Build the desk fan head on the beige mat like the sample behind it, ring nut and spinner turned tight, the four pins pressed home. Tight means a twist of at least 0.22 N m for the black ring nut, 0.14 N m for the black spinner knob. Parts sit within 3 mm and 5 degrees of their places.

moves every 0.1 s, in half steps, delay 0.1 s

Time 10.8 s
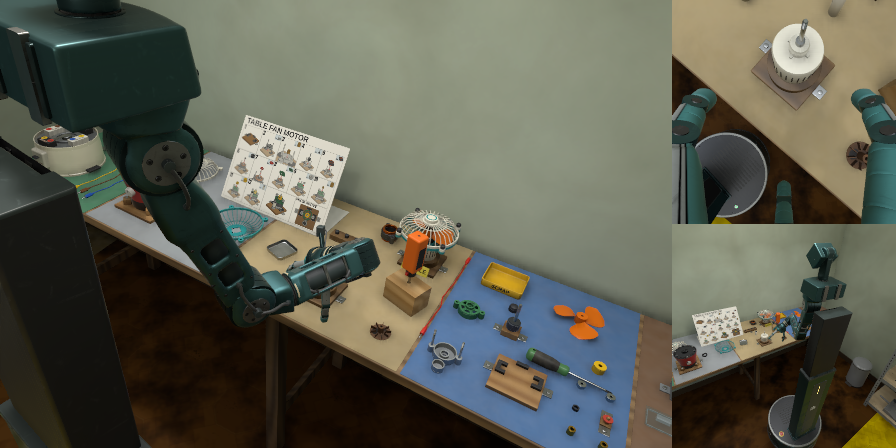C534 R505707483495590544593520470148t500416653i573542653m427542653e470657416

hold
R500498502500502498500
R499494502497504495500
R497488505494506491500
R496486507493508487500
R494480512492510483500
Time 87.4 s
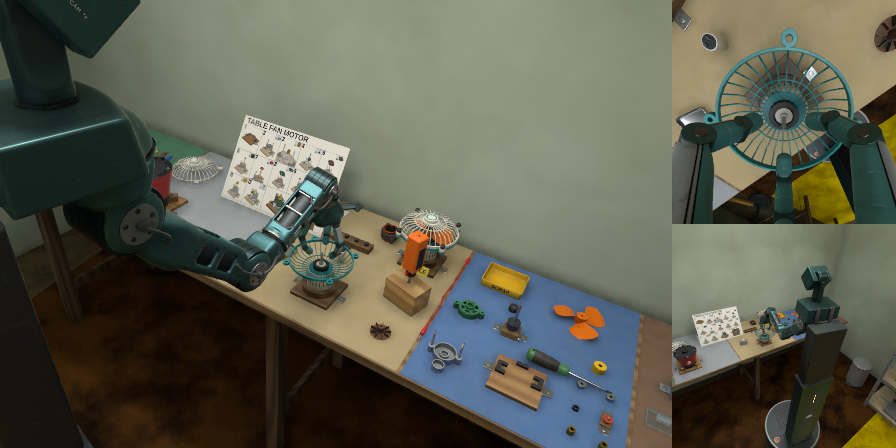C534 R505700513500600500476500403052t500466653i530517653m470517653e464663445

hold
hold
R500490500502500500500
R498480499504500499500
R492478494511498493500
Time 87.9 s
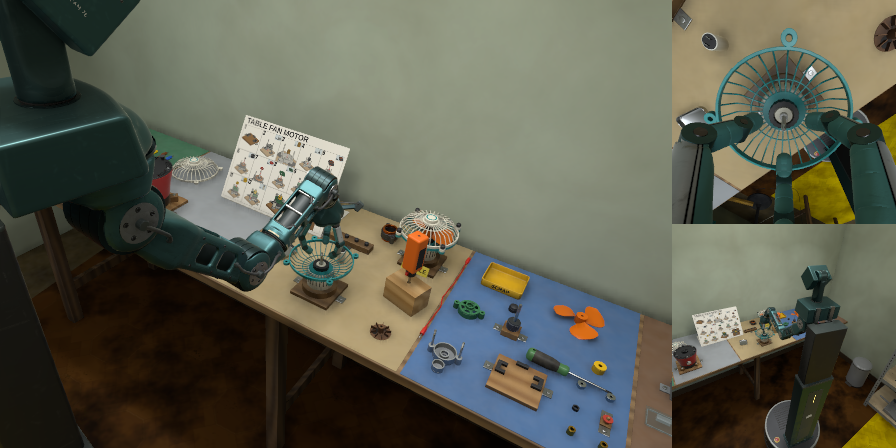C534 R505699513501600500476501403052t500466653i530517653m470517653e464663445

R485482489516496490500
R474486484522494487500
R464488480525494484500
R455494474528492481500
R448496471526490482500
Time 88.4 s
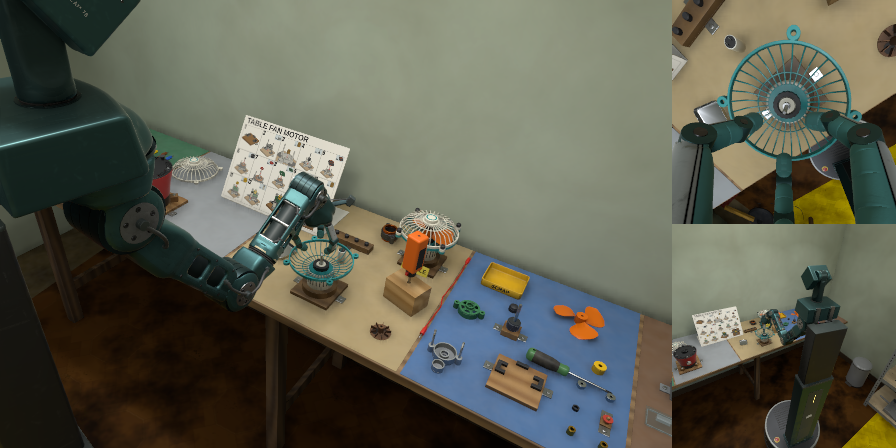C534 R501695510510598516481518404052t500466653i530517653m470517653e457672436

R436500464521486485500
R427504461514484489500
R432508463505484495500
R442508470498486500500
R458508477498490500500
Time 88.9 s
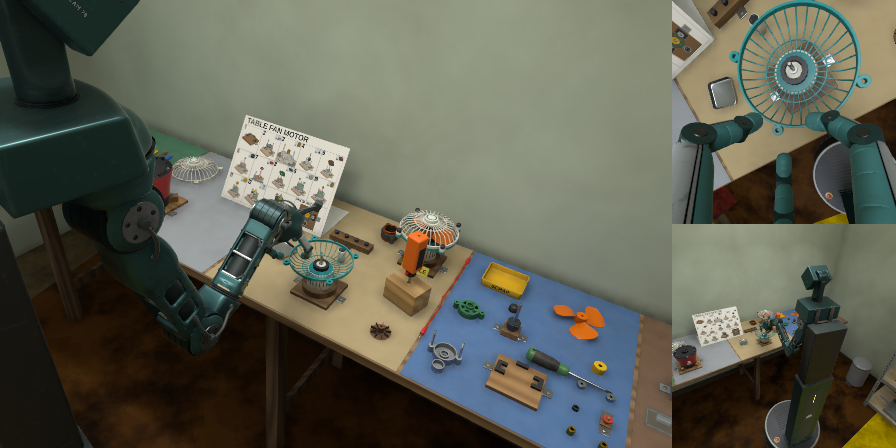C534 R485695501518592534496535407052t500466653i530517653m470517653e443683419

R470506484501492498500
R484502491
R495500497502498500500
hold
hold
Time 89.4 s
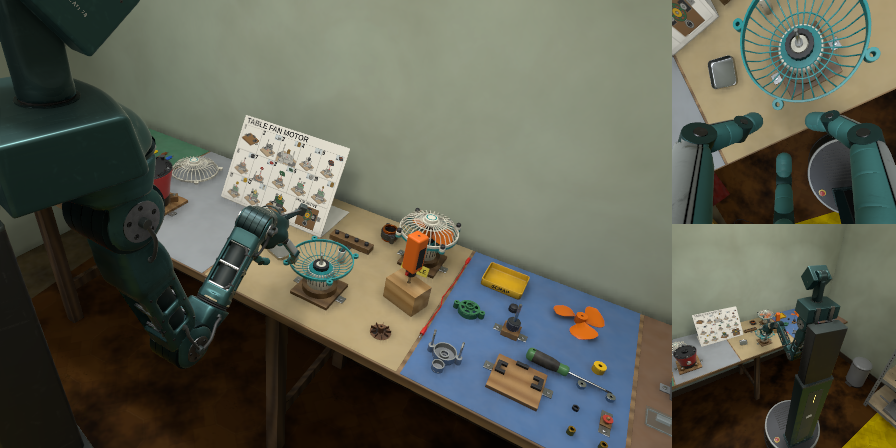C534 R477696498517592536502536407052t500466653i530517653m470517653e439685413

hold
hold
B501500497
B504500490
B508500478
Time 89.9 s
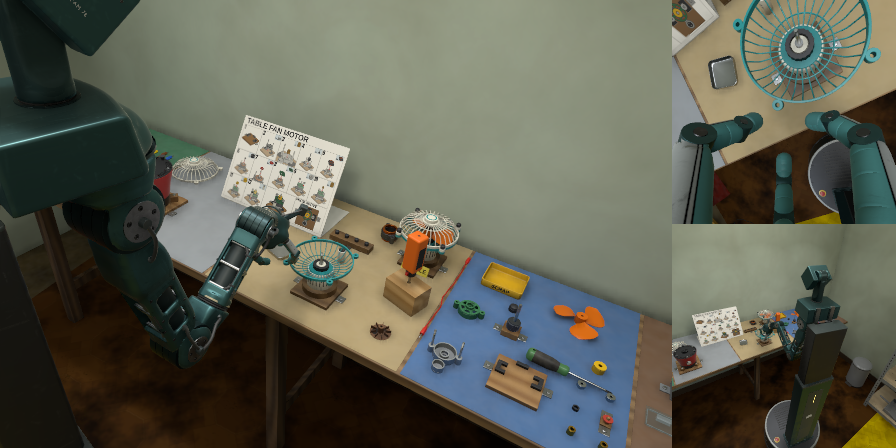C534 R478696498517592536501536407052t500466653i530517653m470517653e439685413

B512500465
R504502501 B516499454
B519499444
R504500499 B522499437
B525498430
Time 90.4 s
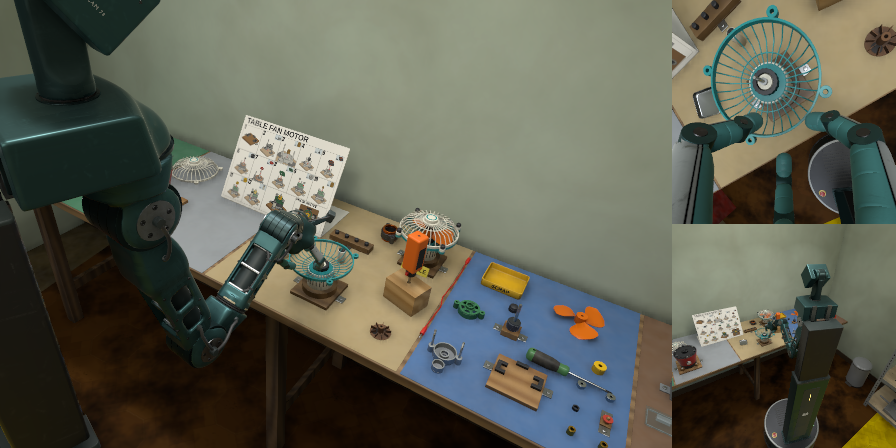C534 R498696493522592533489536407052t500466653i530517653m470517653e448685414

B527498424
R502500500500502500500 B528498420
B529498420
R500500498 B529498418
B528498420
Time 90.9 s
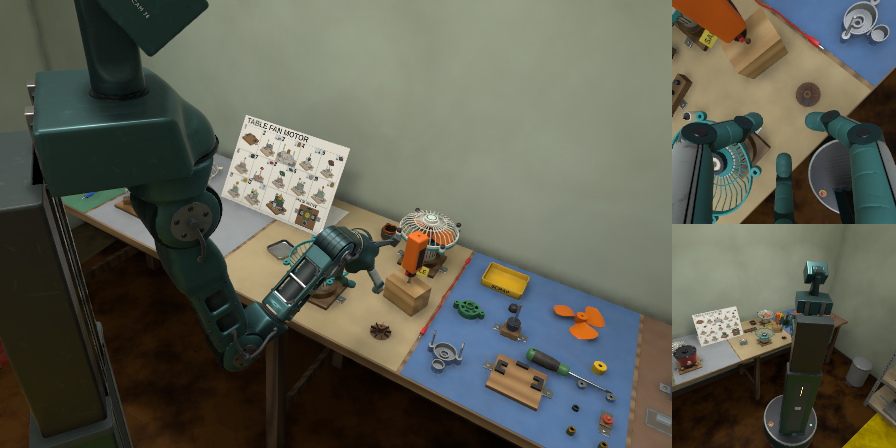C534 R536696475530592526463536414052t500466653i530517653m470517653e466685413

B527498424
B525498430
B523498437
B519499445
B516499455
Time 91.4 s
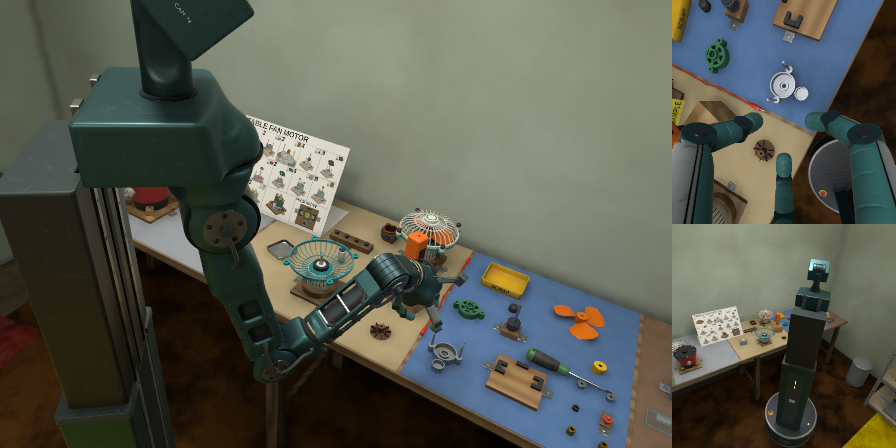C534 R567696447536592517442536427052t500466653i530517653m470517653e483685407

B512499465
R497498503 B509499476
B504499488
R499500504500498500500 B504499497
B509499500
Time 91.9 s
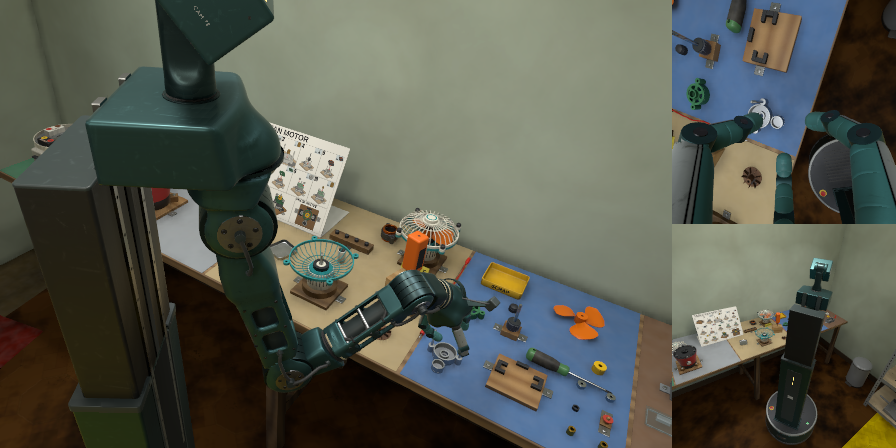C534 R578696434538592513434536434052t500466653i530517653m470517653e490685403

B519499501
B529500501
R508504498 B539500503
B546500502
B553500501
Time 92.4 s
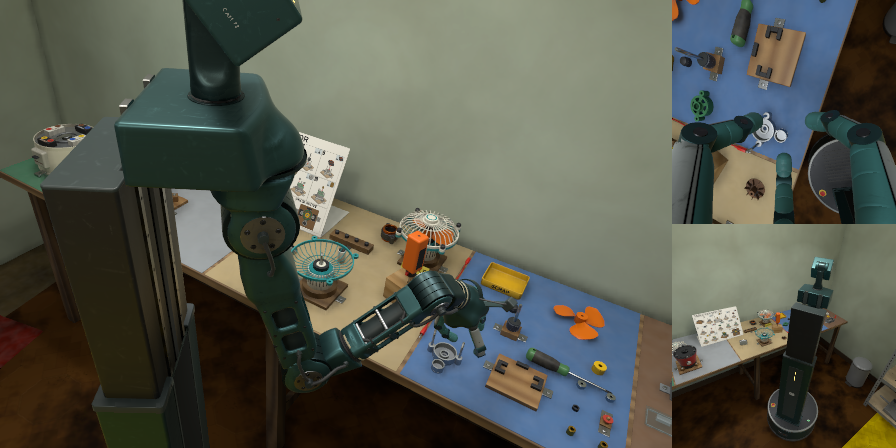C534 R588695434538592513434536434052t500466653i530517653m470517653e501685403

B559500501
B565500500
B568500500
B571500499
B572500499
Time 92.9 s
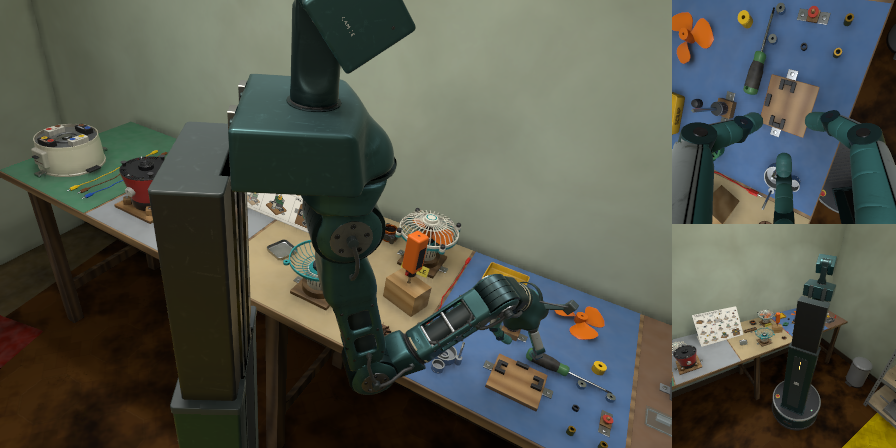C534 R620696434538592513434536434052t500466653i530517653m470517653e532685404

B573500499
B571500499
B569500499
B565500499
B560500499
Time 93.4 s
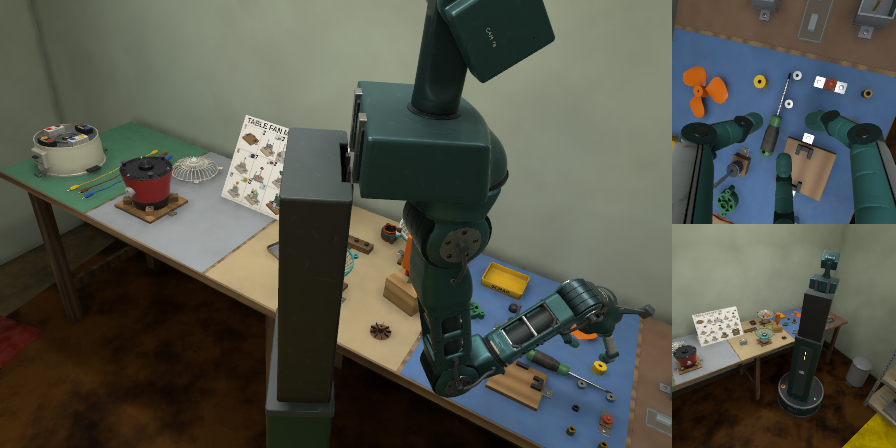C534 R658696434537592513434536434052t500466653i530517653m470517653e570685404

B554500499
B547500499
B540500500
B531500500
B522500500
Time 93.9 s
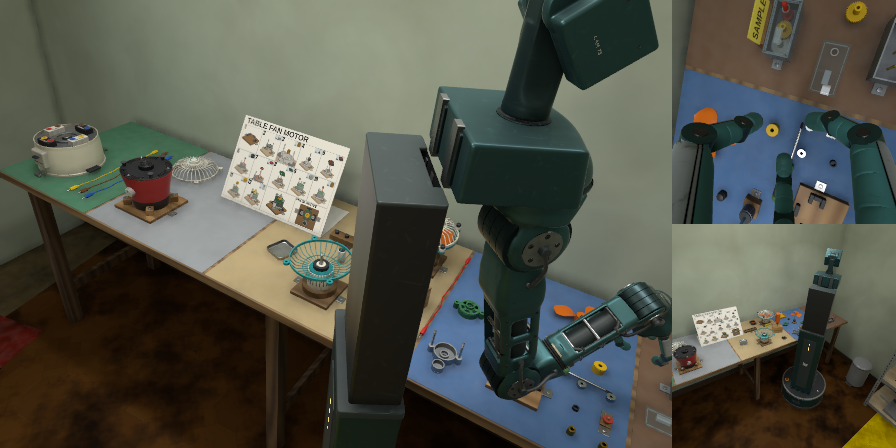C534 R685696434537592512434536434052t500466653i530517653m470517653e597685404

B512500499
hold
hold
hold
hold
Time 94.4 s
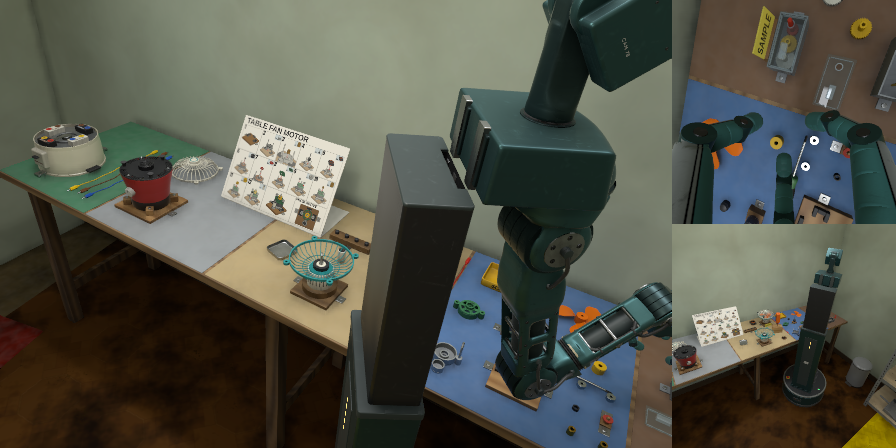C534 R691696435537592512434536434052t500466653i530517653m470517653e603685404

hold
hold
hold
hold
R499506513498496500500
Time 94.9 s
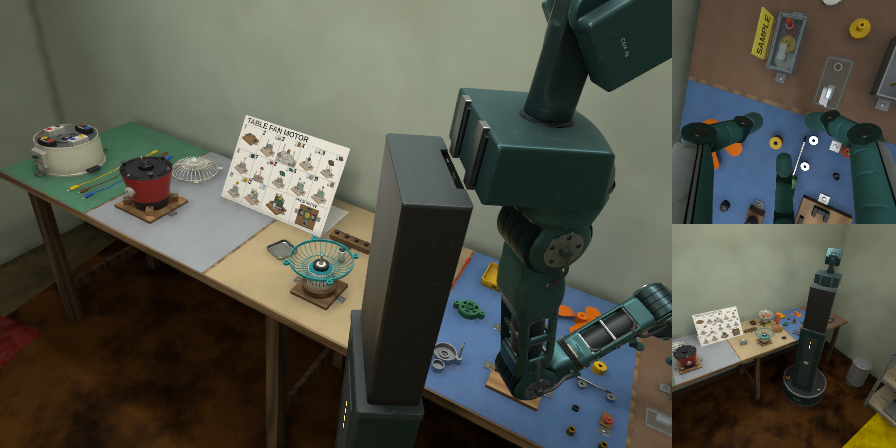C534 R691696434538592512434536434052t500466653i530517653m470517653e603685404

R499514529496490501500
R500524551496482501500
R497532568496476501500
R497538583497472497500
R495544594499468494500
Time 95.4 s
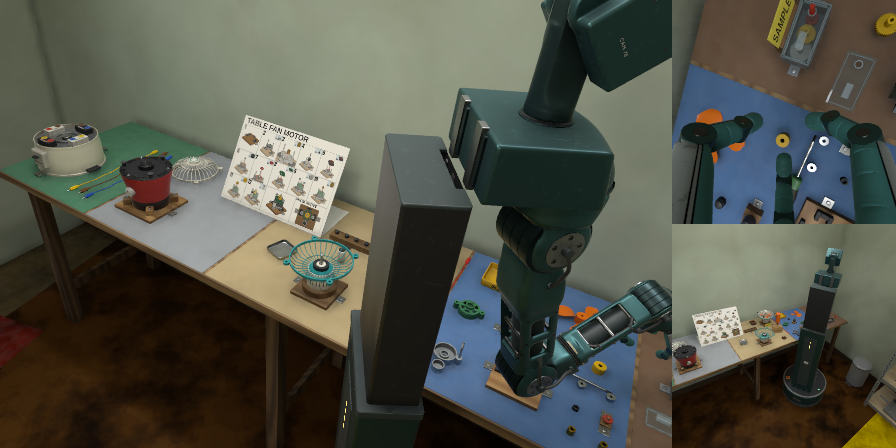C534 R690700444535592514441534426052t500466653i530517653m470517653e604684406

R495548600500466492500
R493548602501466494500
R495548602496466499500
R497546601491468504500
R498544599488470509500
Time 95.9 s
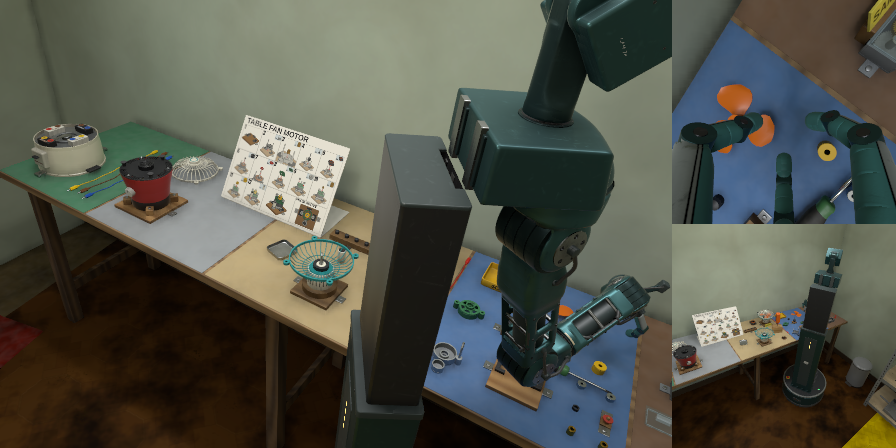C534 R689713470534592522467533412052t500466653i530517653m470517653e607683412

R497540593485472516500
R497534577484478518500
R499526558486484518500
R499518539489488513500
R500510525492492510500
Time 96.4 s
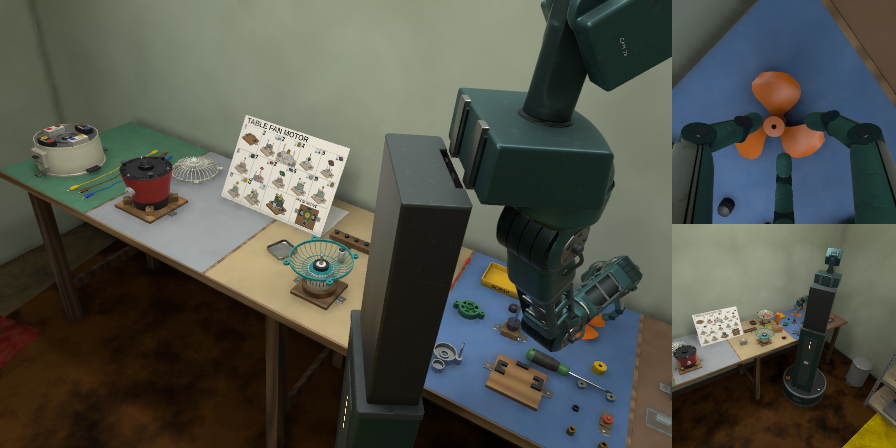C534 R688723491518597515484518403052t500466653i530517653m470517653e621673427

R499504513
hold
hold
hold
R498504499497500503500
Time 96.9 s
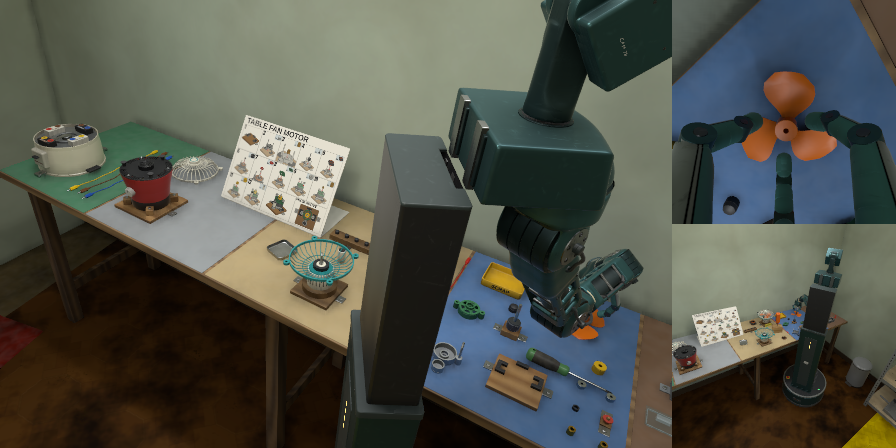C534 R688724495513598512487513402052t500466653i530517653m470517653e625670431

R498510499493500506500
R498516500492500510500
R498522499491500512500
R498524499491500512500
R498524500490500511500t500503500i497498500m503498500
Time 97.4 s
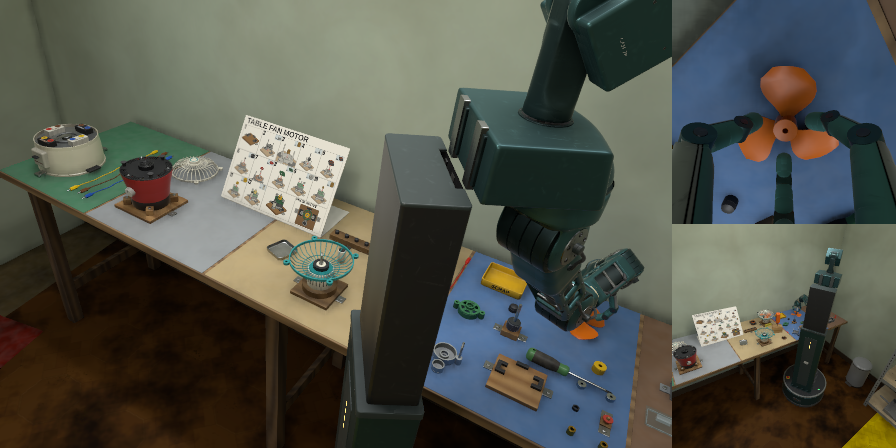C534 R687727494506600506486507401052t500466653i530517653m470517653e628666434

R500518500492498508500t500509500i492495500m508495500
R500512500495498505500t500512500i489493500m511494500
Rt500512500i488493500m511494500
Rt500503499i495497498m504498498
Rt500507497i490494495m510494495
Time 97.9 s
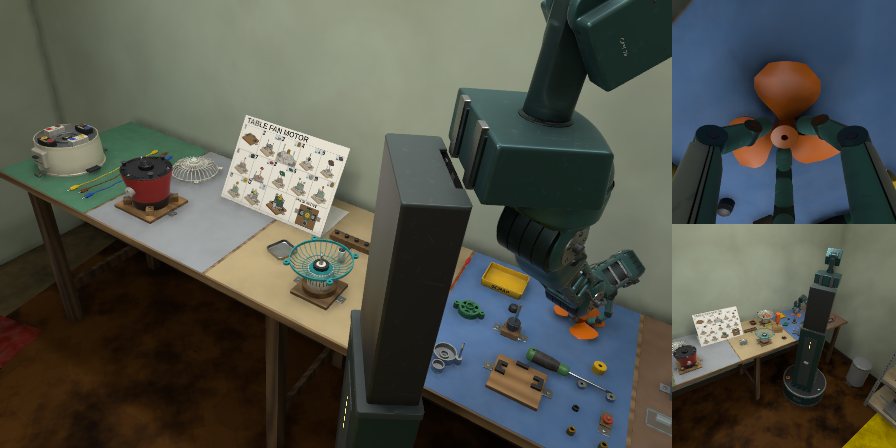C534 R686732494500600500487500401028t500478653i520511653m480511653e632661437

Rt500512495i486492492m515492493
R500498500t500514495i484491492m516491493
R500486500
R498472500501500498500m515491492
R492458500508500490500t500512494
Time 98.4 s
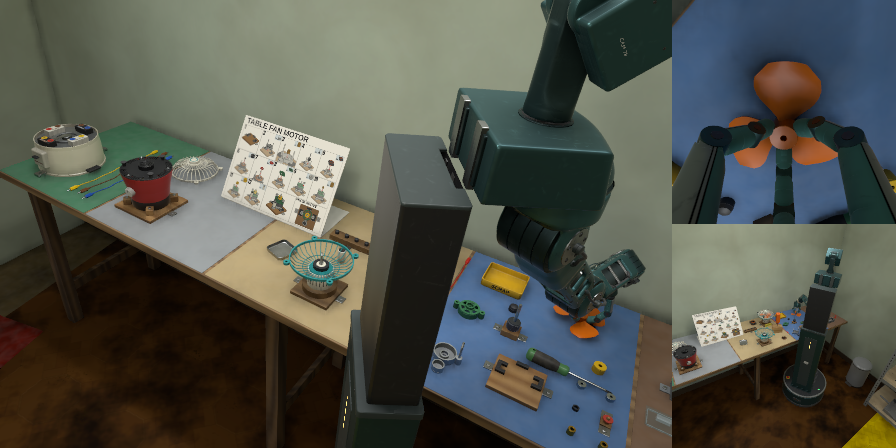C534 R686731494500600501487501401023t500480652i517510652m483510652e632661437

R482450500514498482500
R464440502520494479500
R448434504523492476500
R430432506525488476500
R418432509524486478500
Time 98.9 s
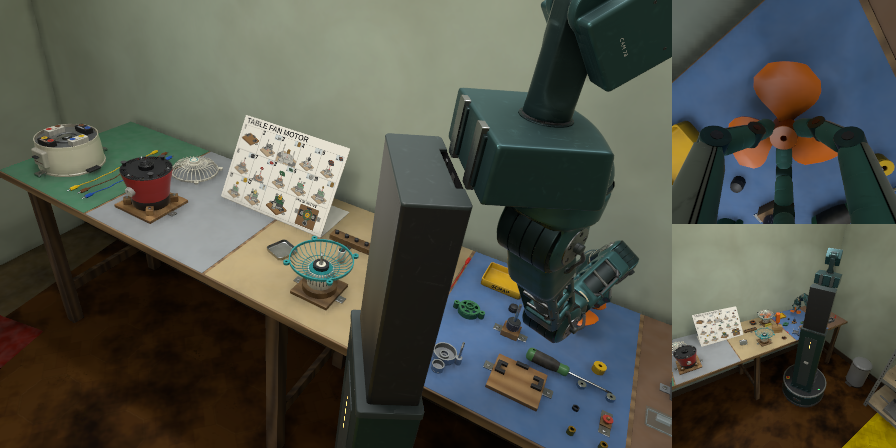C534 R680717495515598514491516402023t500480652i517510652m483510652e619674429

R410434511517484484500
R408438511510482491500
R406440510503480497500
R405442508500480500500
R403444508500480502500
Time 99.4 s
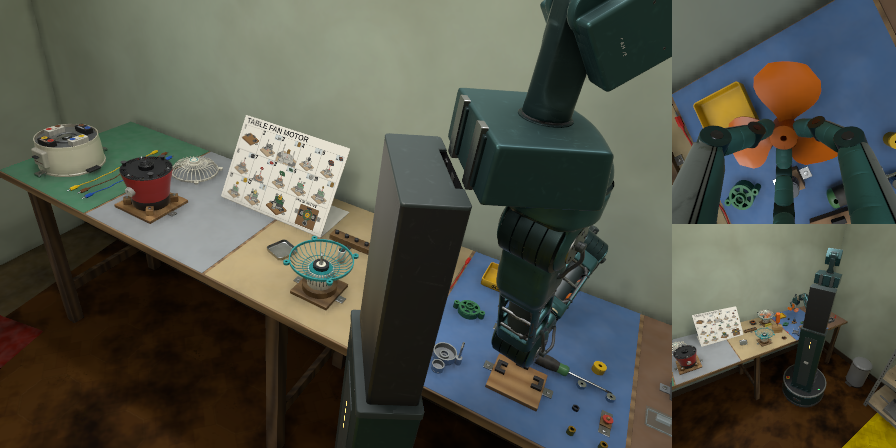C534 R658700498524592531508529405023t500480652i517510652m483510652e604682421

R403446506500478502500
R401448507500476502500
R401450507498476500500
R399452507498476500500
R399452505499474502500
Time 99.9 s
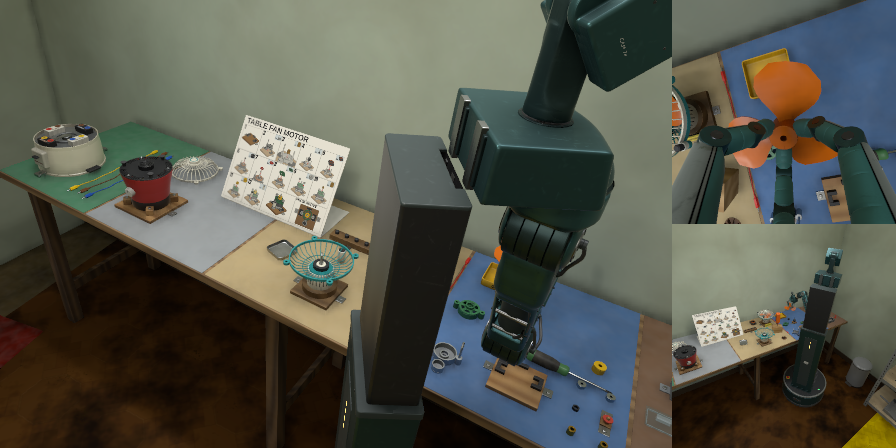C534 R632686499518592535527529408023t500480652i517510652m483510652e599682423

R399454505499472502500
R399454507499472502500
R399456507499472502500
R397458510499470502500
R396464510498470500500
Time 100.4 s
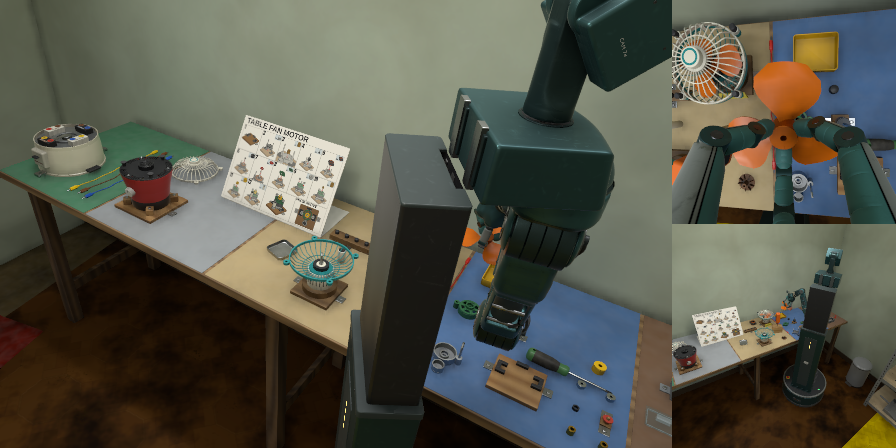C534 R605674501508593537548529417023t500480652i517510652m483510652e596680431

R394466512500470500500
R394470512502470501500
R394474514500468502500t500513494i486490493m515491492
R393478515500468502500i486490493m515490492
R393482517502470501500i486490492m515490492
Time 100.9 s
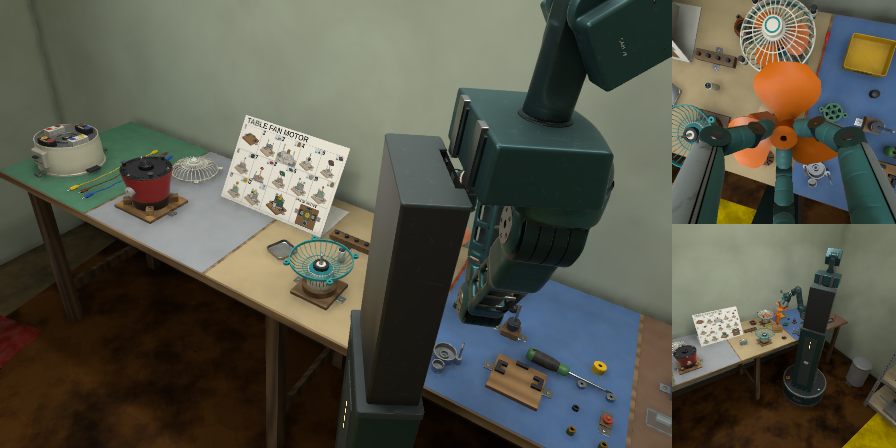C534 R577665504498593538569528433023t500480652i517510652m483510652e588676441

R391488517502472501500i486490492m515490492
R391494517500472500500i486490492m515490492
R391500517500474500500i486490492m515490492
R391508517500476502500i486490492m515490492
R393516517500476502500i486490492m515490492
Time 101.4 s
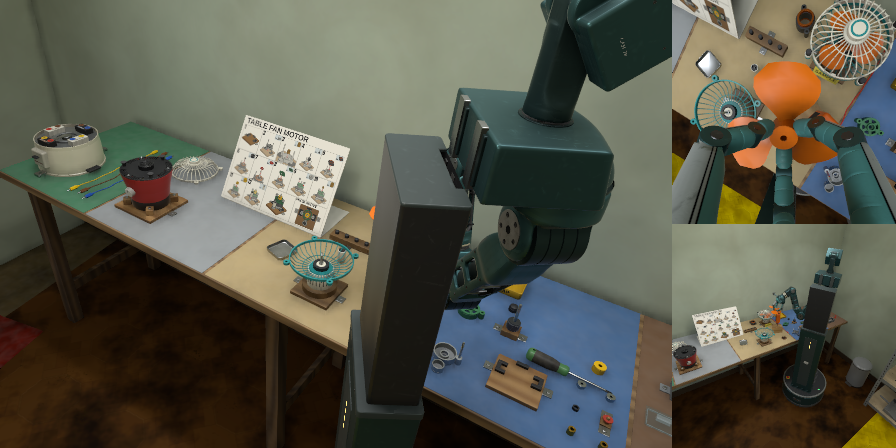C534 R548663508489593536583528453023t500480652i517510652m483510652e575672447

R394524514500476502500i486490492m515490492
R396534512498478500500i486490492m515490492
R400544511495480497500i486490492m515490492
R410558511488482493500i486490492m515490492
R420572510479486489500i486490492m515490492
